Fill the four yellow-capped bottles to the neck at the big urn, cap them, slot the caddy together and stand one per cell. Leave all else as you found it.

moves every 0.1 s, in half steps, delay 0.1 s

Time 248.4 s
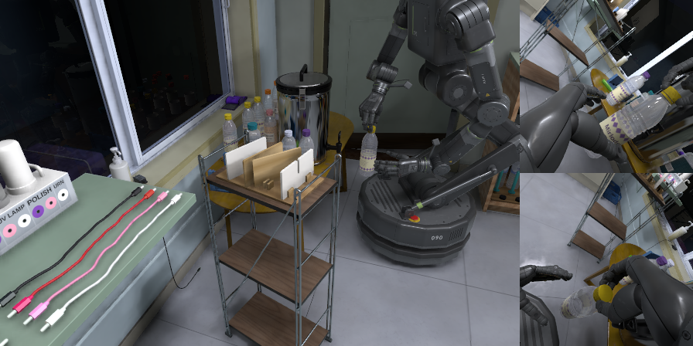C530 R609654601500600500430500429022t514529624i523566625m506566625r490543556l478542551e638625694 L621686591424499565565501576096t515510624i521396625m504397625r488396621l472397603e698622555

B495496484
B495496485
B496497486
B496497487
B496498489
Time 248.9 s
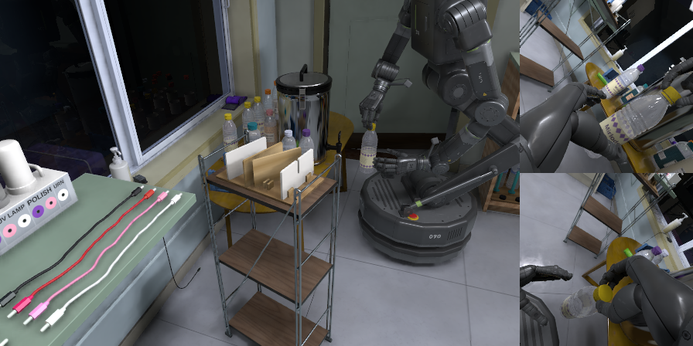C530 R610654607500600500426500433022t514529624i523566625m506566625r490543556l478542551e645625698 L622686597428499569569501572096t515510624i521396625m504397625r488396621l472397603e697622556

B497498491
B497498492
B498498493
B499499495
B499499497
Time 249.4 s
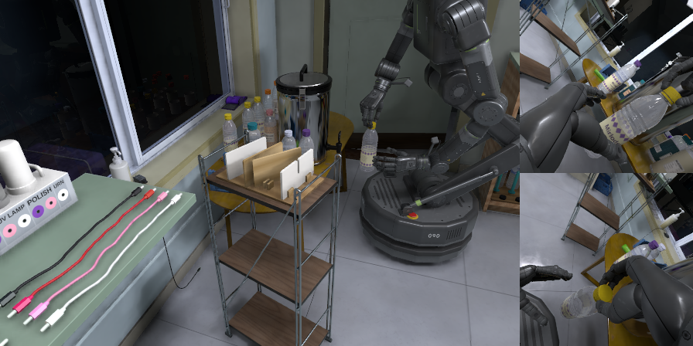C530 R612654610500600500424500435022t514529624i523566625m506566625r490543556l478542551e650625700 L623686599430499571571501570096t515510624i521396625m504397625r488396621l472397603e696622556

hold
B499499497
B498499493
B497498489
B497498490
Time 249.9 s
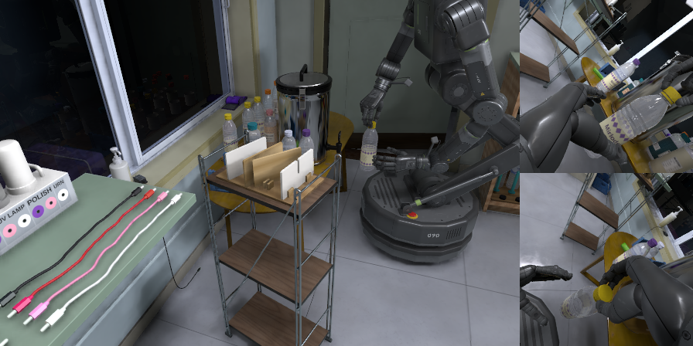C530 R612654611500600500423500437022t514529624i523566625m506566625r490543556l478542551e652625701 L623686601431499573573501569096t515510624i521396625m504397625r488396621l472397603e696622556

B498498494
hold
hold
hold
hold
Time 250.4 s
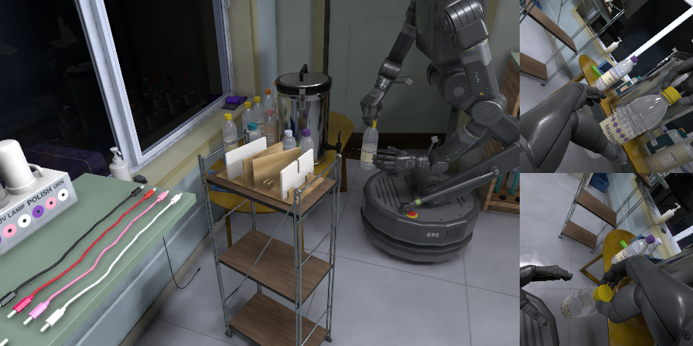C530 R613654613500600500421500438022t514529624i523566625m506566625r490543556l478542551e654625702 L624686603433499574574501567096t515510624i521396625m504397625r488396621l472397603e695622557

hold
R500502500 L500502500
R500514500e522524491 L500514500e501512502
R500532500499500498500e537548480 L503530501499500498500e501526502
R501548502e544566477 L503546501e499540503
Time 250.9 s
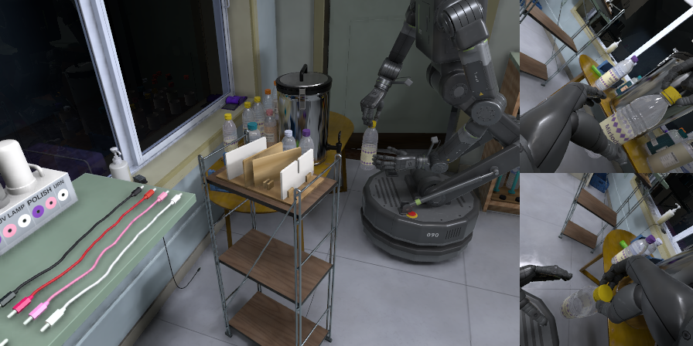C530 R613655613500600500421500438022t514529624i523566625m506566625r490543556l478542551e655626701 L624687602433499574574501567096t515510624i521396625m504397625r488396621l472397603e695623557

R500558500e542568478 L503556501e490548507
R500558500e537566480 L500558500e489550508
R500552500500500500500e528562481 L500552500502500499500e491548505
R498542501e520560483 L498544501e497544499
R498544501e522560482 L498544501e496544497
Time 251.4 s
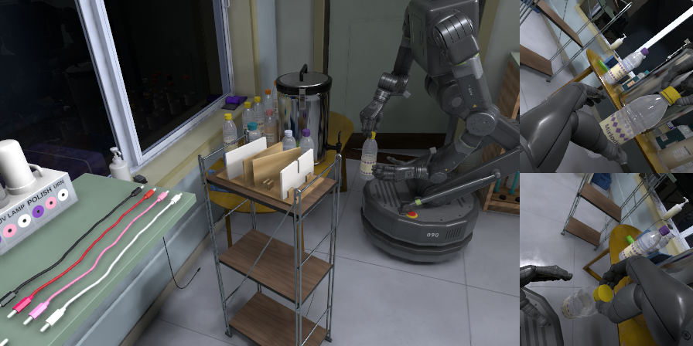C530 R613667613501600500421500438022t514529624i523566625m506566625r490543556l478542551e665642697 L625699602433500574574500567096t515510624i521396625m504397625r488396621l472397603e693634559

R498544501e523560479 L498544501e496546497
R498542501e528560476 L497542499e496546497
R496532502501500502500e526558473 L496532500e502540492
Re527546470 L494518501499500503500e506528490
R497502499501500502500 L496504502
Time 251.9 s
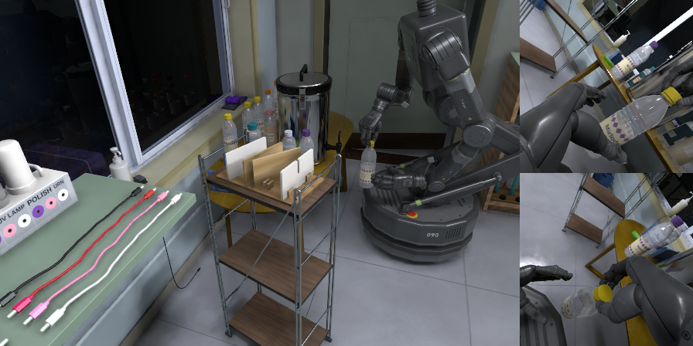C530 R613679613501600500421500438022t514529624i523566625m506566625r490543556l478542551e671656691 L624710602433500574574500567096t515510624i521396625m504397625r488396621l472397603e693645558

hold
L500498500
hold
hold
hold
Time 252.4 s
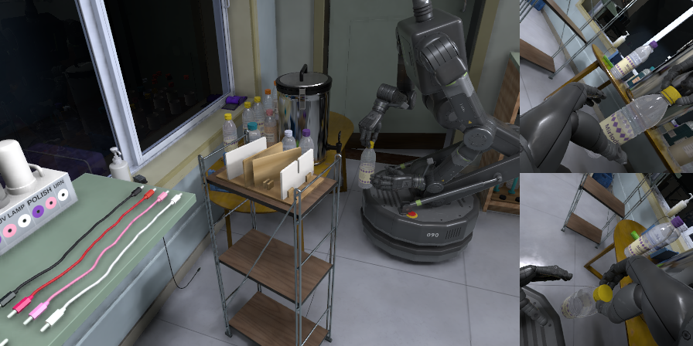C530 R613679613500600500421500438022t514529624i523566625m506566625r490543556l478542551e672659689 L624711603433499574574501567096t515510624i521396625m504397625r488396621l472397603e693647557

hold
L479500516499500498500t500498501i500503501m500502500r500502500l500499500
L457502534499502498500t500493501i500509501m500507500r500508500l500503502
L438500553499502498500t500488500i500513500m500512500r500513500l500508504
L434500564t500498500i500501500m499500500r500505500l500506503
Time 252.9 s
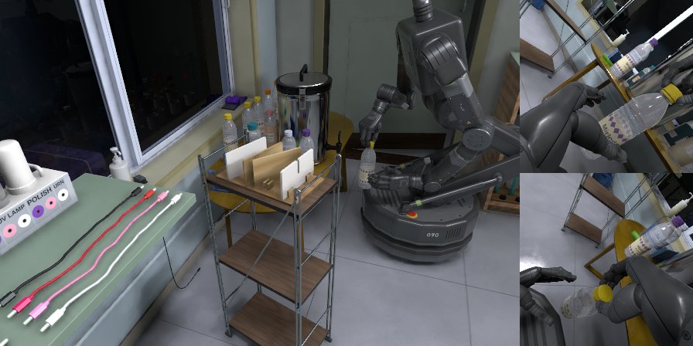C530 R613679613500600500421500438022t514529624i523566625m506566625r490543556l478542551e672659689 L620711605433499574574500567093t515507624i521400626m504399625r488399621l472398604e692648558

R498500501 L441500563t500492501i500501500m500501500r500504500l500506503
L449500554t500498500i500503500m500505500r500503500l500501500
L466500538i500503500m500505500l500503501
L480500522t500499499i500502499m500505500
L492500511t500498500m500501500
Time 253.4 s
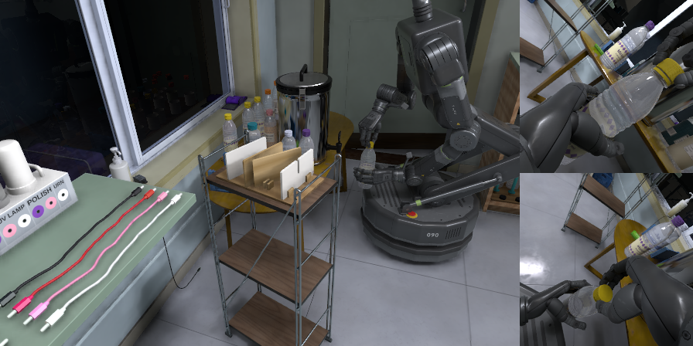C530 R613679613500600500421500438022t514529624i523566625m506566625r490543556l478542551e672659689 L607711619433500575575500567075t516498625i521408626m504408625r488409621l472406607e686652567

Lt500490500i500505500m500503500
Lt500498500i500501500m500501500
Lt499502500l501502501
hold
Lt502486500i501508500m500507500r499508500
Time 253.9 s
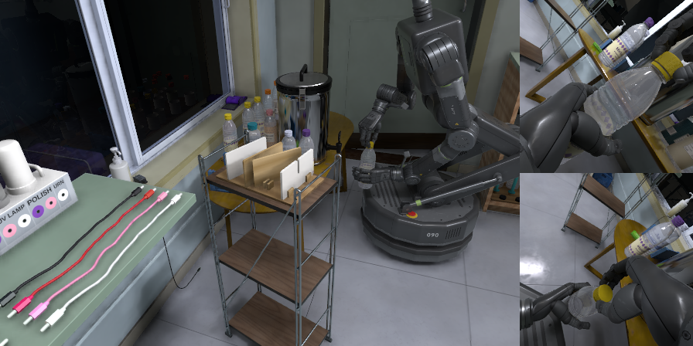C530 R613679613500600500421500438022t514529624i523566625m506566625r490543556l478542551e672659689 L606711620433500575575500567067t516493625i521411625m504410625r488409621l472407608e685652568

Lt502484501i502504502m499504502r497506501
Lt502484500i503504501m499508499r497508500
Lt502485500i502504501m499508499r498508500
L497498499t502485499i500507500m500508498r499508499
Lt501485499m500508498r500507500
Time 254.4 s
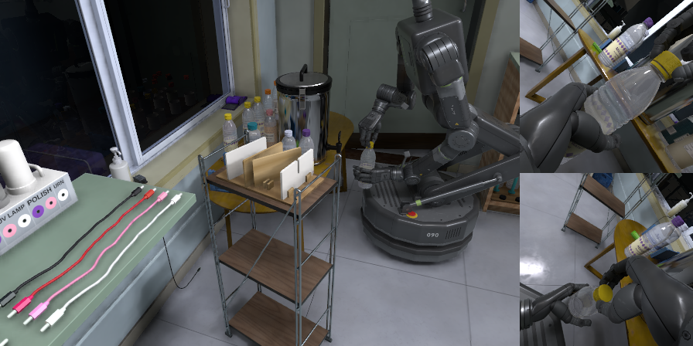C530 R613679613500600500421500438022t514529624i523566625m506566625r490543556l478542551e672659689 L606711620433500575575501567053t517485625i523416627m503418626r485417622l472408608e685652568

Lt501485498i499505500m500508498r500506500
Lt501485499i500504501m500508498r500506500
Lm501507499r500506500
hold
Rt504530488i498482493m500485494 Lt501489499m501506498r501506499
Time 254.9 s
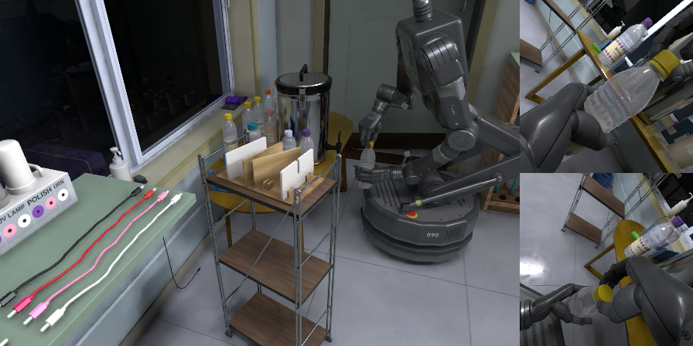C530 R612679613500600500421500438022t514529624i523566625m506566625r490543556l478542551e672659689 L606711620433500574574501567039t517479626i523420627m503432622r485429621l472407608e685652568

Lm500506498r501506499
Lm500506498r501506499
Lm500504501r501504501
Lm500505499r500506499
Lt502491499m500506498r500507498
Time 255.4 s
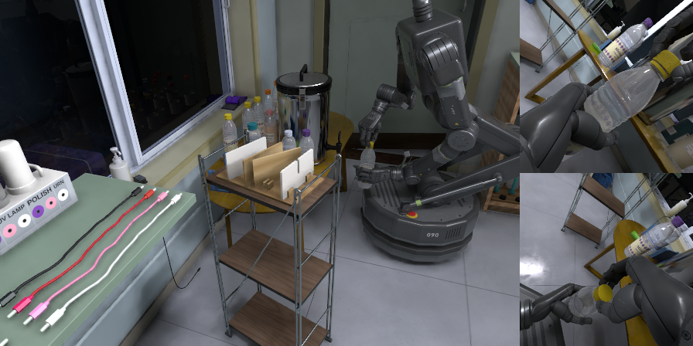C530 R612679613500600500421500438022t514529624i524565625m506566625r490543556l478542551e672659689 L606711620433500574574501567035t516480626i524420628m504439621r487435621l472407608e685652568

hold
hold
Li500502500m500503498r500503499
hold
hold
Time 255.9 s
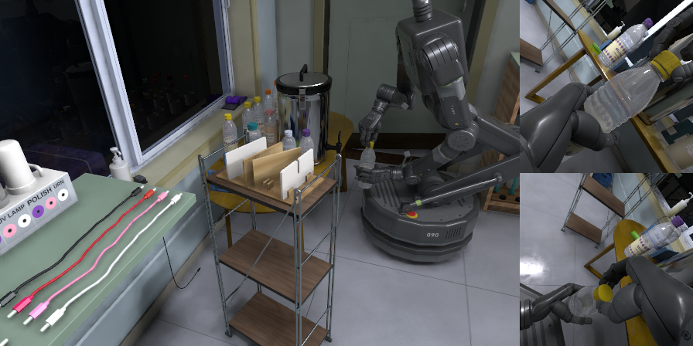C530 R612679613500600500421500438022t514529624i524565625m506566625r490543556l478542551e672659689 L606711620433500574574501567034t517480626i523422628m504442621r487438620l472408608e685652568

hold
R501500502
hold
hold
R501500502500488500500 L500500500503516496500
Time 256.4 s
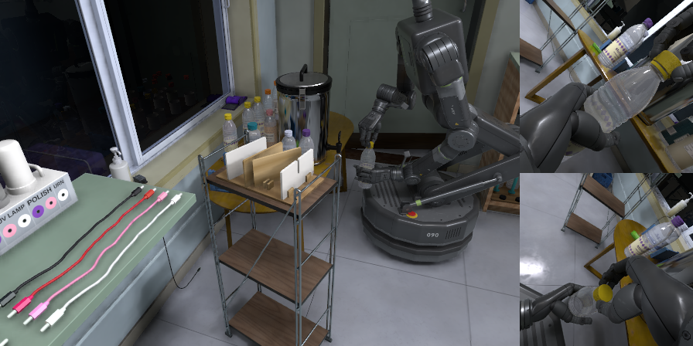C530 R612679613500600500421500438022t514529624i524565625m506566625r490543556l478542551e672659689 L606711620433500574574501567034t517481626i524422628m504442621r487438620l472408608e685652568

R501500502500476500500 L502500504503530496500
R501500502500462500500 L504500503501540497500
R500500500500452500500 L505498504502542499500
R500498500499440498500 L504498503502542499500
R501500502499428498500t494529488i497479492m500489495 L505500502501544497500
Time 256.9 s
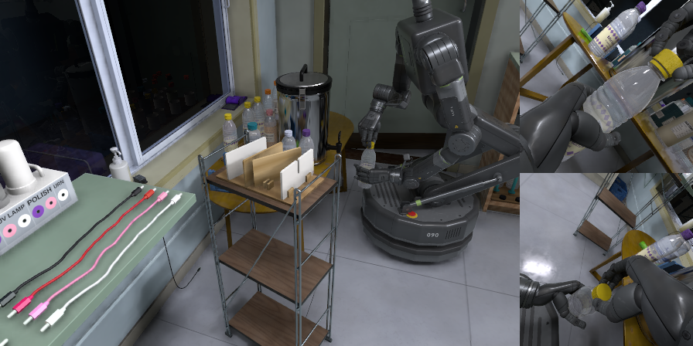C530 R612679613499600500436500423021t522529624i524567625m506564625r490543556l478542551e666659694 L608711622450500587587501550034t517481626i524422628m504442620r486438620l472408608e682653558

R501500502499408498500t491529489i497479493m500490496 L505500502501544497500
R501500502500392500500t490529489 L505500502501544497500t501491499
R501498502500382500500m500486495e370462519 L505498502501544497500i500503500
R501498502499382498500t501529488i498481493m500484493 L506496499501542497500
R501498502501380497500 L506496499502542499500m500501499
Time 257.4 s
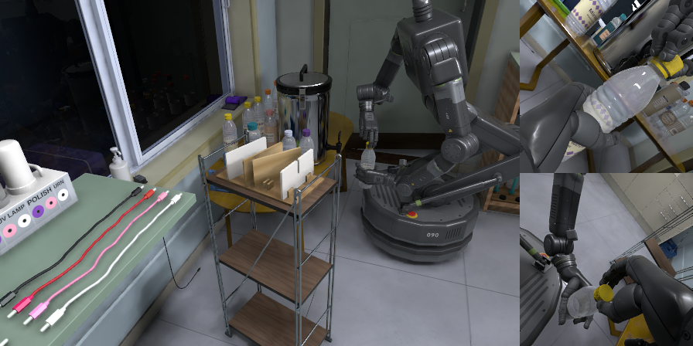C530 R612679613499600501506501400022t512529624i524565625m506567626r490543556l478542551e640654703 L611711623483501598598500517034t517480626i524421628m504443620r486438620l472408608e670653544

R499498503501380497500 L506498499502542499500
R501498502499382498500t507530488i497484494e408460438 L506498499500542500500
R503498501499384498500e413452433 L507498496499542498500
R503496501499396498500e417442438 L507496496499542498500
R501496502501414497500t507532487m499485494e421436449 L505496497501542497500
